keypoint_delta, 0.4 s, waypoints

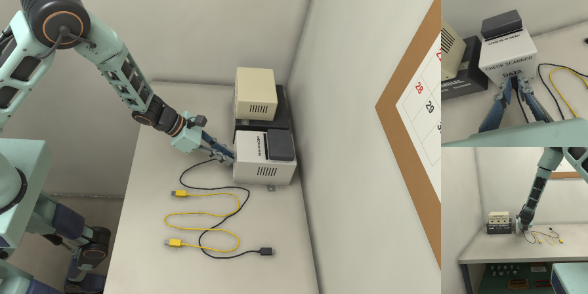R 76 804 655, 78 63 0, 0 0 -100, 17. Base. Camera 1720, 6 76 65, 100 -7 0

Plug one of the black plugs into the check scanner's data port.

R498500500500500528500500473 B500500500
